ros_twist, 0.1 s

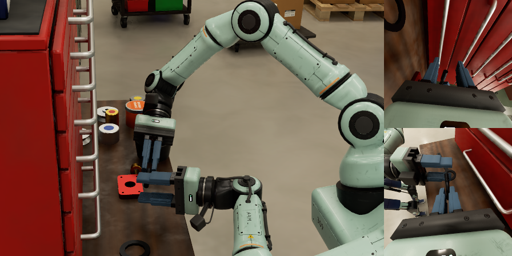R 392 -279 119, 20 81 -55, 98 -18 11, 11. L 412 -203 113, 95 -31 -6, 7 2 100, 42. Camera 509 815 794, -17 -87 -46, -98 17 5

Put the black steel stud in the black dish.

right_twist: {linear: {x: 0.000, y: 0.000, z: 0.000}, angular: {x: 0.00, y: 0.00, z: 0.00}}
right_gripper: {position: 0.000}
left_twist: {linear: {x: -0.008, y: -0.006, z: 0.000}, angular: {x: 0.00, y: 0.00, z: -0.35}}
left_gripper: {position: 0.028}
